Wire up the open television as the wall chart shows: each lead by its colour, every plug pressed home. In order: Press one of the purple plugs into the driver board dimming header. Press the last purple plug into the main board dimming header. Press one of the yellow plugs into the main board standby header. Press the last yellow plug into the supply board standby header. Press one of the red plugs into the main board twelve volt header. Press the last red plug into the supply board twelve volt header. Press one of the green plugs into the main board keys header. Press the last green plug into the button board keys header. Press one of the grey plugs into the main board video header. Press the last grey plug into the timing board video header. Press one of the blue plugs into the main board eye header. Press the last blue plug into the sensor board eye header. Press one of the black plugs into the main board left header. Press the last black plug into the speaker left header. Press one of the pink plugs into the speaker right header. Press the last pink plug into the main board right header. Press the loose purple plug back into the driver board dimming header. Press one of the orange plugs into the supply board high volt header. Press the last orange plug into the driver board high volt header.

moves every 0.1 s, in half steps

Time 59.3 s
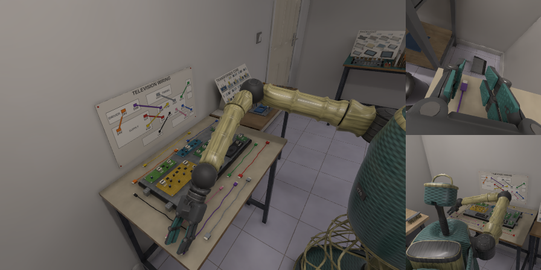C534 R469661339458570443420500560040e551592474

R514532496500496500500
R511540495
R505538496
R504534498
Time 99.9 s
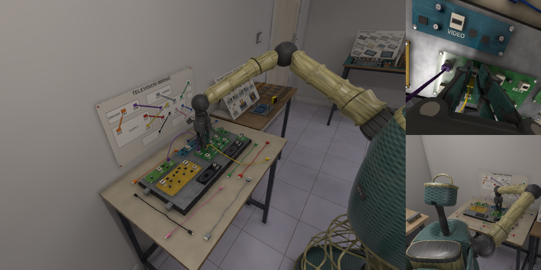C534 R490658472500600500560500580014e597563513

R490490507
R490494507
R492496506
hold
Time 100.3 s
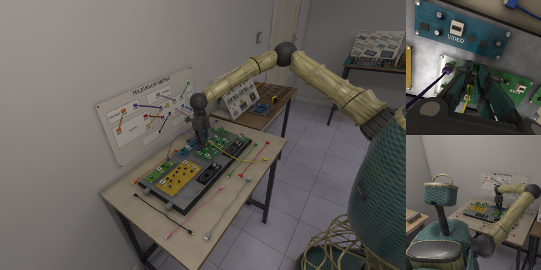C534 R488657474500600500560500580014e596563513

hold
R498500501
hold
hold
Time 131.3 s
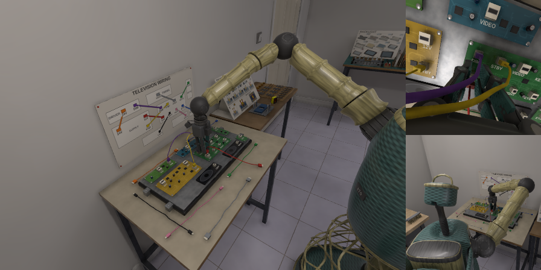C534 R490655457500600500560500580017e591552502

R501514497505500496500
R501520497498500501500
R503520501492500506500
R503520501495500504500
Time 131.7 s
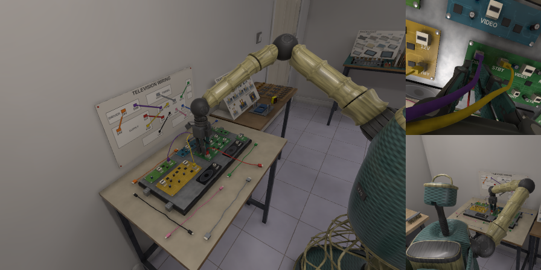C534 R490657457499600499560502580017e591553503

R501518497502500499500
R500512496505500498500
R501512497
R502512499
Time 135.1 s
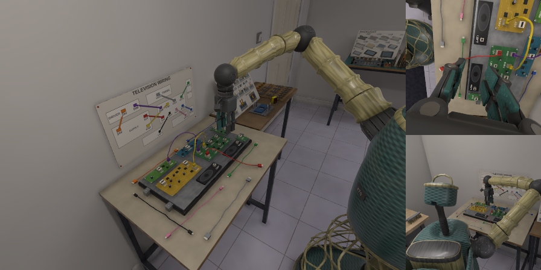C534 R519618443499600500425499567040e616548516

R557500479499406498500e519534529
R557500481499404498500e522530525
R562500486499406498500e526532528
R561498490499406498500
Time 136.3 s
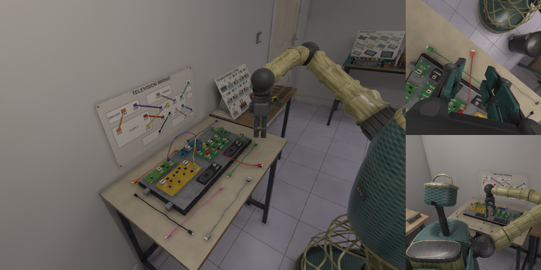C534 R556626440506600499479500402040e632570532

R531588495492476451500e446532496
R523594492493490444500
R515594494494498441500
R507586497495500443500
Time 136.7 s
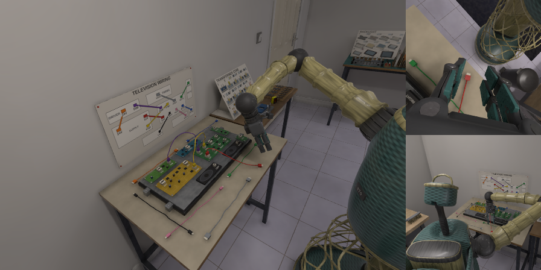C534 R561646440545589495490500401040e617577529

R499576498494500448500
R495552498496500460500
R495532498498500475500
R499514498500500489500
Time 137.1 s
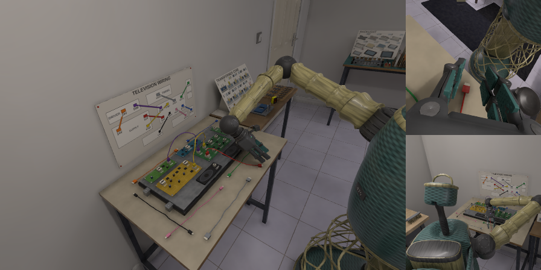C534 R561658439570571493490500401040e603583524

hold
hold
hold
hold
R500498500
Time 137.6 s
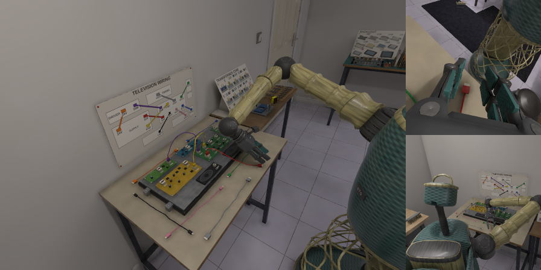C534 R561659439571570493490500401040e603584524

R501498502
hold
hold
hold
R498512501501498508491
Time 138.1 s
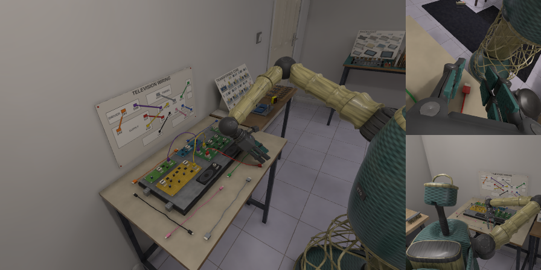C534 R561659440571570493490500401040e603583524

R495524502501498517500
R495532502501498517500
R497536503501498513500
R498534501501498508500
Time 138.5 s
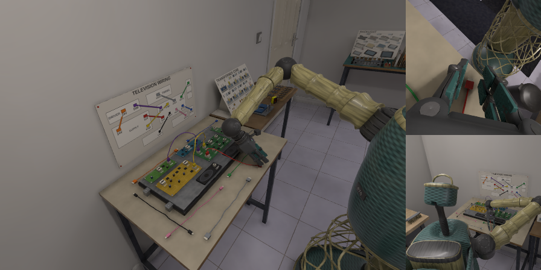C534 R560665440563578495492500400031e605585526

R500528500
R502514499
hold
hold
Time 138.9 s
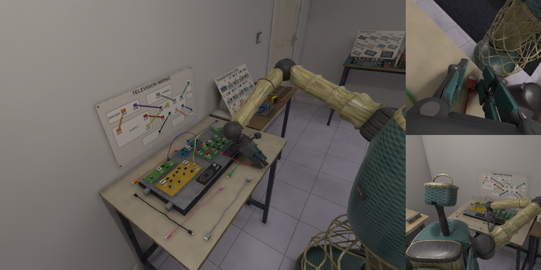C534 R560669441562579495492500400031e604586526

hold
hold
R499500498
hold
hold
R499500498
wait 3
R499498498500500500483
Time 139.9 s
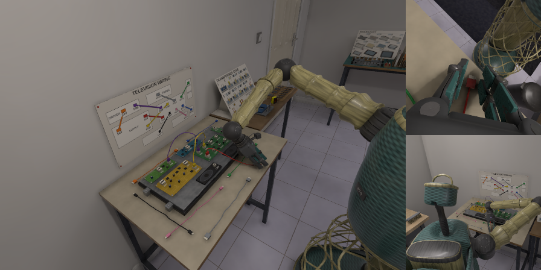C534 R560669440561579495492500400031e604586525

hold
hold
R502500499
R502496499
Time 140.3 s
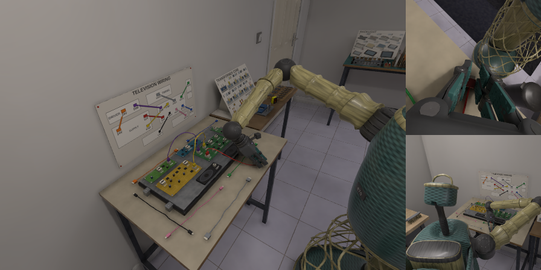C534 R560669440561579495492500400017e604586525

R497484499501500502500
R491464500501500506490
R474434501502506519500
R455410502505510531500
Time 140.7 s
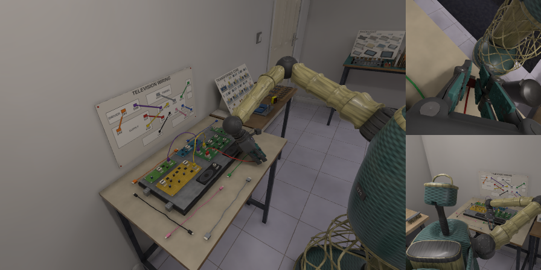C534 R557661440556583494490500400017e607582526

R430398505506514543500
R403394503509518551500
R387394506510520552500e516452491
R378396506512520552500e499456483
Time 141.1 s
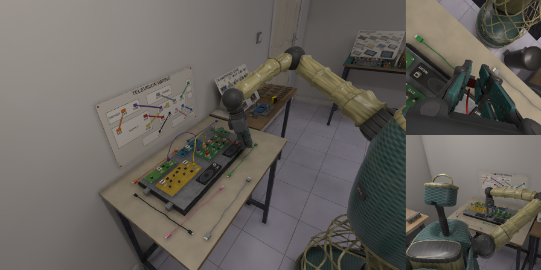C534 R537638442523597495478500402017e613571526

R373404505511520541500
R369414505509520526500
R365442507506520515500
R364470508503520507500
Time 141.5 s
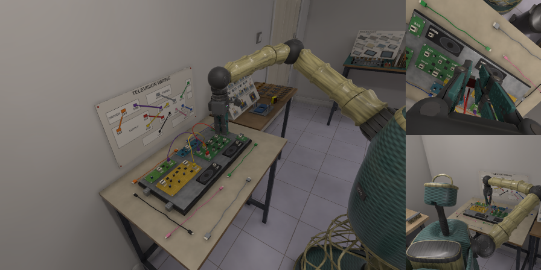C534 R509619443501600499463500407017e604562517

R362492510501520502500
R364504510501520502500
R367518506503520501500
R375532505503520503500
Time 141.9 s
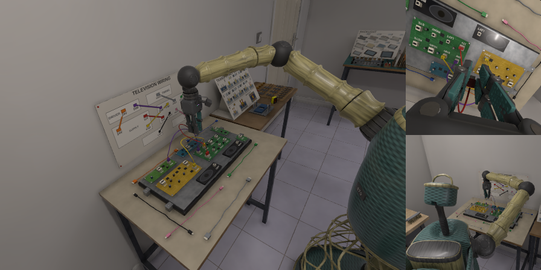C534 R480618445502600499450500414017e585561503

R395558505502518504500
R421580504501514502500
R451596502501508502500
R474602501501504502507
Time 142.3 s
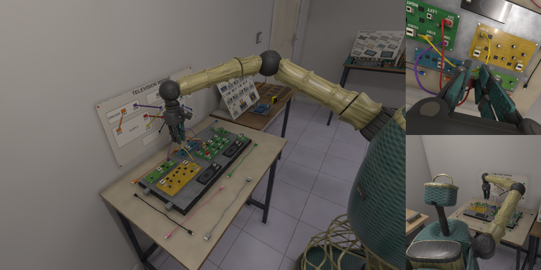C534 R463631446501600499441500419017e572569494

R491596500501502502500
R500582500
R504558498
R502534499
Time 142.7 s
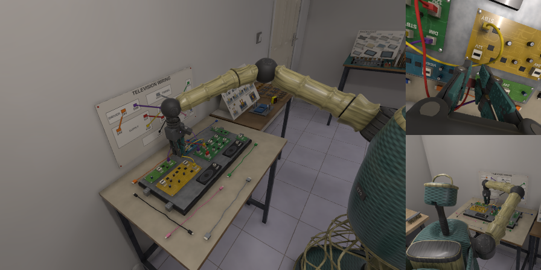C534 R460651446500600500440500420017e569576494

R503514501
hold
hold
R500500500
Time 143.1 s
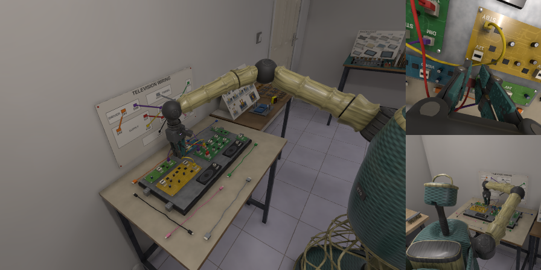C534 R461653446500600500440500420017e569577495

R501502497
R509510492
R519518487
R523524483
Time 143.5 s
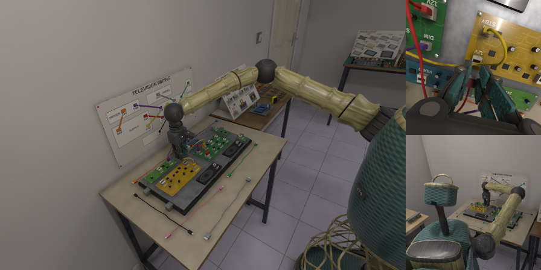C534 R463656444500600500440500420017e570577496

R523522483
R516518486
R509510491
R508502494
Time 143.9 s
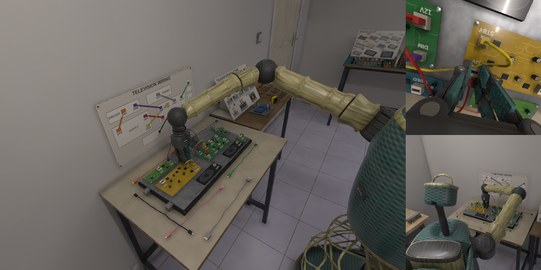C534 R466659442500600500440500420017e571578497

R508494494
R510492493
R509492491
R509494491
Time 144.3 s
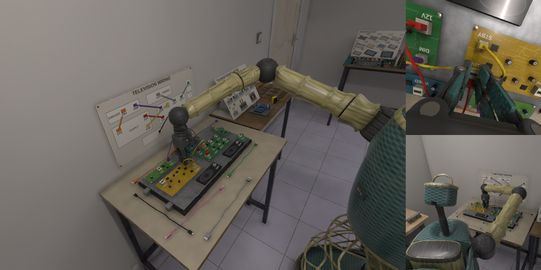C534 R468658441500600500440500420018e572577497

R508496492
R507498495
R503500497
R501500497
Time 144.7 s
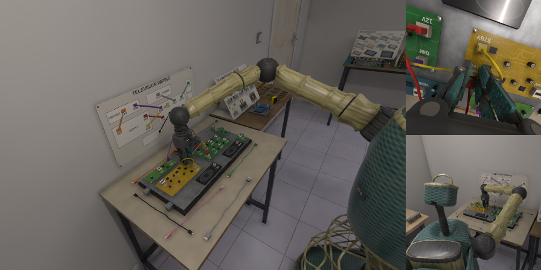C534 R469657440500600500440500420018e572577498

hold
R502500499
R504500498
R505498498500500500490
R503488497
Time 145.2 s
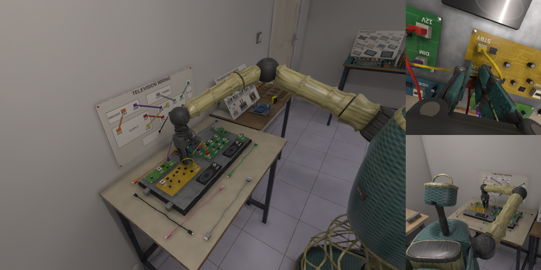C534 R469658440500600500440500420018e572576498

R503480497
R508482492
R513490490
R511500491
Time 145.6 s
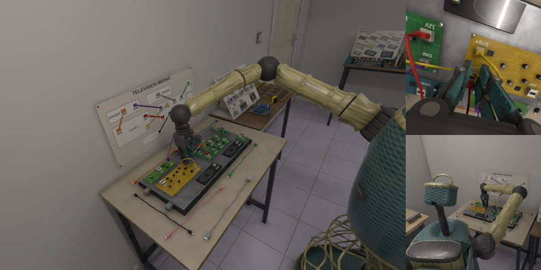C534 R471654438500600500440500420017e573575498

R507504495
hold
hold
hold
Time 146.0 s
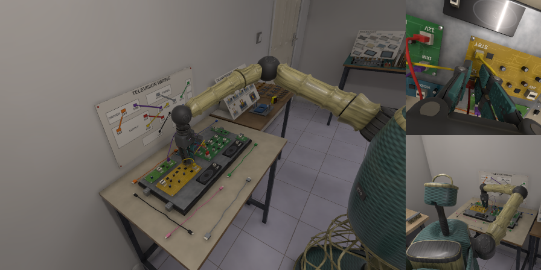C534 R471655438500600500440500420017e573575498

R501506497503500497500
R500514496505500496500
R499520498499500503500
R503522501492500506500
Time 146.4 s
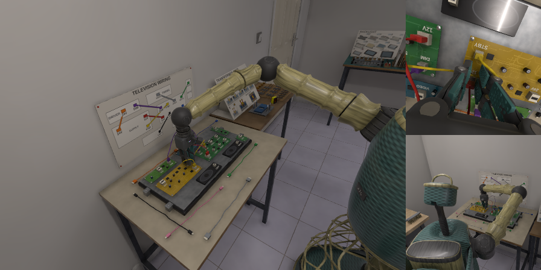C534 R471657438499600501440500420017e573575498

R503522501
R499522498500500496500
hold
R499514498
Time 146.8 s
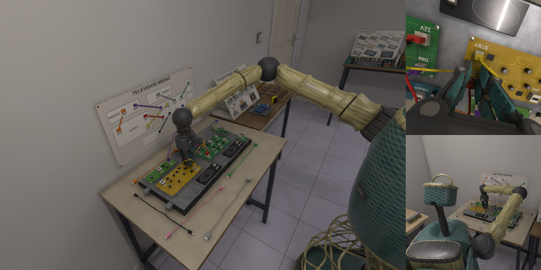C534 R472658438499600501440500420017e573576498

R500514500
R499514498
hold
R499506498
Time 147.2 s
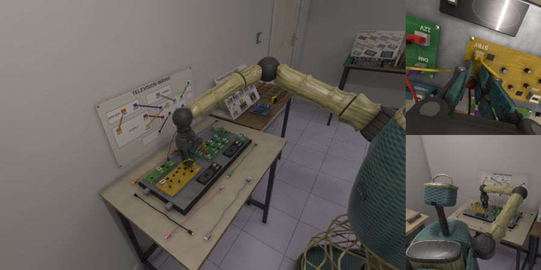C534 R472658438499600500440500420017e573576498

R499498498
R499496498
hold
R500498500
hold
